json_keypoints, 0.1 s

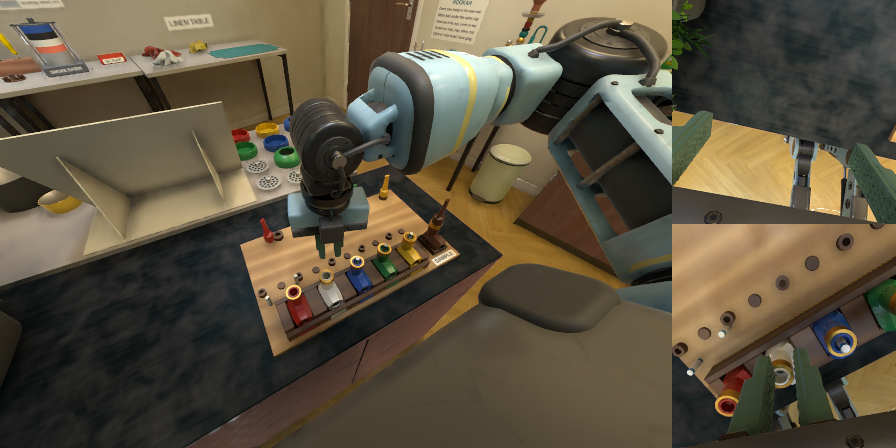R 433 -142 136, 0 0 -100, -34 -94 0, 17. L 438 271 261, 0 0 -100, 0 -100 0, 110. Base. Head -29 48. Camera 222 -38 466, 59 -32 -74, -48 -88 0
{"right": {"points": [432.8, -141.4, 256.0, 439.5, -124.4, 136.0, 426.9, -159.0, 136.0]}, "left": {"points": [437.7, 271.5, 381.5, 437.7, 206.5, 261.4, 437.6, 336.5, 261.5]}, "base": [0.0, 0.0, 0.000], "head": [-0.504, 0.837]}

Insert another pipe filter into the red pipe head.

{"right": {"points": [453.1, -102.5, 233.1, 460.0, -85.4, 113.1, 447.4, -120.0, 113.1]}, "base": [0.1, 0.0, 0.000]}
